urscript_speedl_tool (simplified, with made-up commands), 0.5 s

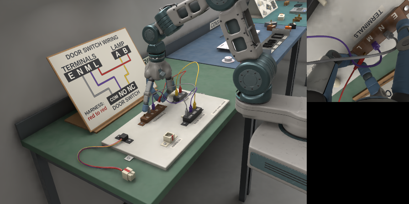R -16 540 1045, 1 100 -1, -81 1 58, 4, tips 0 -11 157, 101 0 154, 0 12 157, -102 0 154. Base. Camera 601, -4 47 88, 100 8 0

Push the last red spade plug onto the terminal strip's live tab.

speedl(in_tool([0.016, 0.002, 0.010, 0.00, 0.00, 0.00]), a=5)
rq_move(255)
set_thumb([0.000, -0.002, 0.001])
set_index([0.011, 0.000, -0.008])
set_middle([0.000, 0.002, 0.000])
set_ring([-0.011, 0.000, -0.006])
set_base([0.000, 0.000, 0.000])
